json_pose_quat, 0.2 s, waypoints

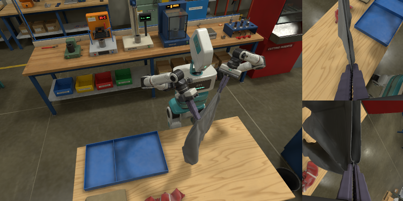R 568 -224 581, 59 30 -75, 64 40 66, 4. L 359 37 536, 23 -42 -88, -77 -63 10, 4. Base. Camera 1160 -601 1386, -70 14 -70, 24 97 -4
{"right": {"position": [0.568, -0.224, 0.581], "rotation": [0.194, 0.462, 0.814, 0.294], "gripper": 0.004}, "left": {"position": [0.359, 0.037, 0.536], "rotation": [0.147, 0.882, -0.401, 0.197], "gripper": 0.004}, "base": [0.000, 0.000, 0.000]}

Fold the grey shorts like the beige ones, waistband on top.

{"right": {"position": [0.580, -0.232, 0.565], "rotation": [0.205, 0.466, 0.809, 0.293], "gripper": 0.005}, "left": {"position": [0.350, 0.020, 0.555], "rotation": [0.141, 0.897, -0.380, 0.174], "gripper": 0.005}}
